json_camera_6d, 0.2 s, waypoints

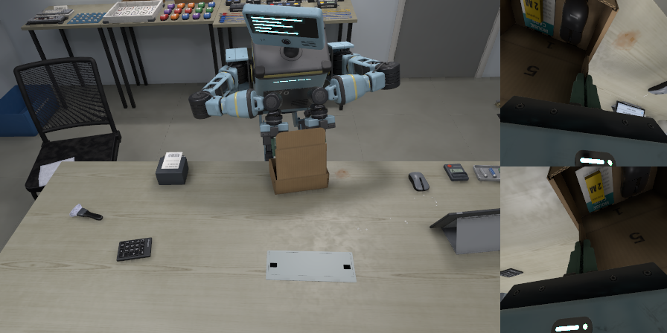R 104 -55 1559, 7 96 26, 100 -5 -8, 2. L 294 -82 1566, 14 95 27, 97 -18 16, 2. Base. Camera 1169, -6 -75 -66
{"right": {"position": [0.104, -0.055, 1.559], "rotation": [0.063, -0.267, 0.962, 0.996, -0.051, -0.080], "gripper": 0.002}, "left": {"position": [0.294, -0.082, 1.566], "rotation": [-0.203, -0.238, 0.950, 0.970, -0.183, 0.162], "gripper": 0.002}, "base": [0.000, 0.000, 0.000]}

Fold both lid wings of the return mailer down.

{"right": {"position": [0.102, -0.054, 1.586], "rotation": [0.071, -0.045, 0.996, 0.994, -0.086, -0.075], "gripper": 0.000}, "left": {"position": [0.293, -0.082, 1.593], "rotation": [-0.160, -0.022, 0.987, 0.976, -0.151, 0.155], "gripper": 0.000}, "base": [0.000, 0.000, 0.000]}
